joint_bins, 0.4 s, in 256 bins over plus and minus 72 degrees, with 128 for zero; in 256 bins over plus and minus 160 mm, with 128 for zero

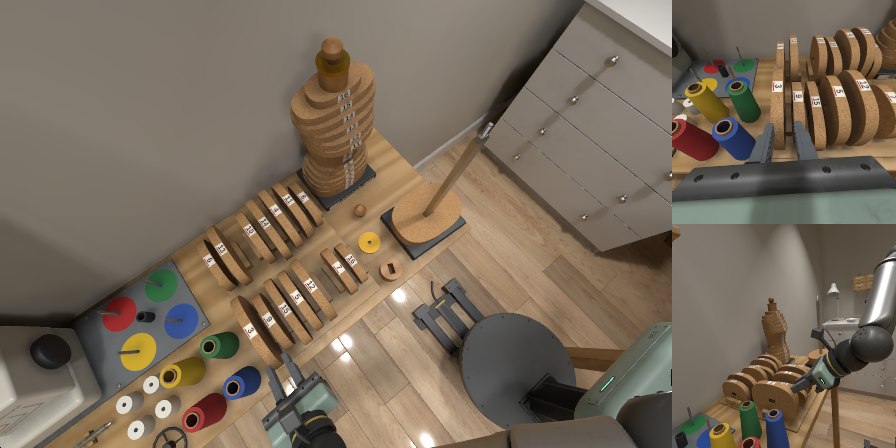R joints -50 64 21 70 87 -57 116, 530 575 128, 81 2 -58, 5 -100 3, 25. Torso joints 542. Base. Camera 505 449 756, 28 -19 -94, -61 -79 -2

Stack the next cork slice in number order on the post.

127 131 129 122 131 126 128 59 128 128 128 128
